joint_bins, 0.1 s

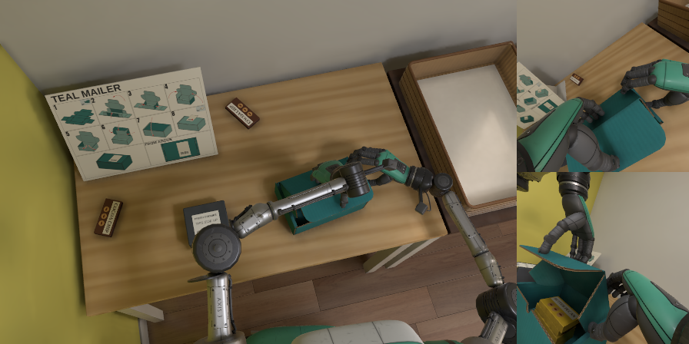R joints 53 46 -48 76 142 -46 -66, 600 -129 923, 11 74 -66, 54 52 66, 61, tips 15 9 124, 21 85 125, 4 85 125, -12 85 122, -27 87 109. L joints 113 10 -99 81 83 -86 91, 530 -51 985, -24 -8 -97, -91 -33 25, 77, tips 15 -1 124, 21 -92 125, 4 -93 125, -13 -93 122, -27 -94 107. Torso joints 228. Base. Camera 134 163 2121, 37 -1 -93, -3 -100 0

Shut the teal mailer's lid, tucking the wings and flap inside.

128 128 128 128 128 128 128 183 128 128 128 128 128 128 128 128 128 128 128 128 128 128 128 128 128 128 128 128 128 128 202 128 128 128 128 128 128 128 128 128 128 128 128 128 128 128 128 128 128 128
